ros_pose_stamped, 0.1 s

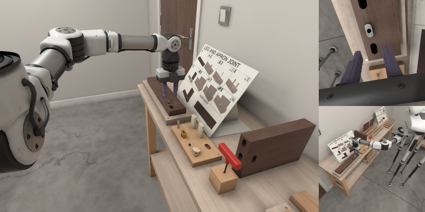R 808 205 112, -1 0 -100, 91 -42 0, 36. Base. Camera 274 -323 507, 57 64 -52, 74 -67 -2
pose: {position: {x: 0.8078, y: 0.2053, z: 0.1124}, orientation: {x: -0.843, y: -0.539, z: 0.004, w: 0.000}}
gripper: {position: 0.0356}
base: {forward: 0.0000, left: 0.0000, turn_left: 0.000}

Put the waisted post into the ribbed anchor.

pose: {position: {x: 0.7825, y: 0.1609, z: 0.1155}, orientation: {x: -0.844, y: -0.537, z: 0.005, w: 0.000}}
